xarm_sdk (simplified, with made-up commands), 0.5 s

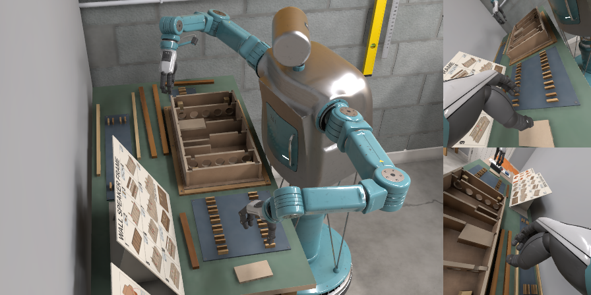R 423 -331 172, 0 0 -100, 64 77 0, 22, tips 15 28 125, 21 65 126, 4 65 125. L 462 377 105, -1 -1 -100, -23 97 -1, 66, tips 15 -7 125, 21 -87 126, 4 -87 125. Base. Camera 1039 1253 1197, -37 -70 -61, -89 46 1
right.set_servo_cartesian([423.2, -331.3, 171.7, 179.9, 0.0, 140.3])
right.set_gripper_position(195)
right.move_thumb(15.3, 28.0, 124.6)
right.move_index(21.1, 65.1, 125.7)
right.move_middle(3.7, 65.0, 125.4)
left.set_servo_cartesian([461.9, 376.7, 105.2, -179.6, -0.4, -166.6])
left.set_gripper_position(580)
left.move_thumb(15.1, -6.8, 124.6)
left.move_index(21.1, -87.2, 125.5)
left.move_middle(4.1, -87.4, 125.1)
base.move(0.0, 0.0, 0.0)

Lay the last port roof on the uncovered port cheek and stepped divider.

right.set_servo_cartesian([423.3, -331.2, 171.6, 179.9, -0.1, 140.3])
right.set_gripper_position(193)
right.move_thumb(15.4, 28.0, 124.6)
right.move_index(21.1, 65.3, 125.7)
right.move_middle(3.7, 65.2, 125.4)
left.set_servo_cartesian([495.3, 412.1, 51.4, -179.9, -0.1, -187.7])
left.set_gripper_position(583)
left.move_thumb(15.1, -6.6, 124.5)
left.move_index(21.0, -87.4, 125.5)
left.move_middle(4.1, -87.6, 125.1)
base.move(-0.1, 0.0, 0.0)
